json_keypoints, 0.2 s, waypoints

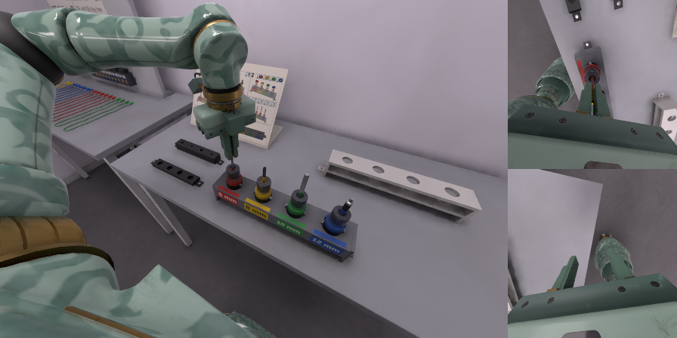R 314 -403 1053, 0 0 -100, -92 -40 0, 55. L 407 232 1051, 0 -1 -100, 89 -45 0, 5. Base. Head 28 46. Camera 163 38 1311, 61 33 -72, 48 -88 0
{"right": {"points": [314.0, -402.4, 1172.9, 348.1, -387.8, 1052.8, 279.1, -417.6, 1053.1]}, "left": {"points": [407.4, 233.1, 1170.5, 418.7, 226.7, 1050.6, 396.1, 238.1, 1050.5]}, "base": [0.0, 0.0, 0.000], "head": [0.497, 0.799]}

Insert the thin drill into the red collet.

{"right": {"points": [314.2, -402.4, 1172.9, 348.2, -387.8, 1052.7, 279.2, -417.5, 1053.0]}, "left": {"points": [407.4, 233.8, 1153.5, 416.5, 228.4, 1033.5, 398.5, 237.5, 1033.5]}, "head": [0.495, 0.799]}
